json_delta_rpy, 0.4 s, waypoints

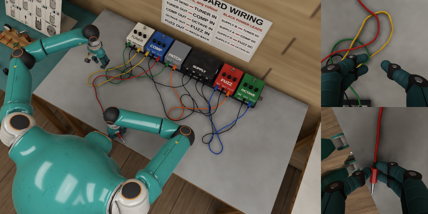R 280 13 841, 0 0 -100, 97 -26 0, 7, tips 0 -13 145, 12 11 146, -12 11 146. L 534 280 919, 1 1 -100, 2 100 1, 22, tips 0 20 146, 12 -19 147, -12 -19 146. Base. Camera 5 -320 2087, 37 17 -91, 49 -87 4

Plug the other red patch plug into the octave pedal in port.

{"right": {"position": {"x": 6.6, "y": -26.1, "z": 61.3}, "rotation": {"roll": 0.1, "pitch": -0.2, "yaw": 3.5}, "grip": 0.00, "thumb": {"thumb_x": 0.0, "thumb_y": 13.0, "thumb_z": -6.0}, "index": {"index_x": 0.0, "index_y": -10.0, "index_z": -4.0}, "middle": {"middle_x": 0.0, "middle_y": -11.0, "middle_z": -4.0}}, "left": {"position": {"x": 0.0, "y": 0.0, "z": 0.5}, "thumb": {"thumb_x": 0.0, "thumb_y": -0.6, "thumb_z": -0.4}, "index": {"index_x": 0.0, "index_y": -0.1, "index_z": 0.0}, "middle": {"middle_x": 0.0, "middle_y": 0.3, "middle_z": -0.1}}, "base": {"forward": 0.1, "left": 0.0, "turn_left": 0.0}}
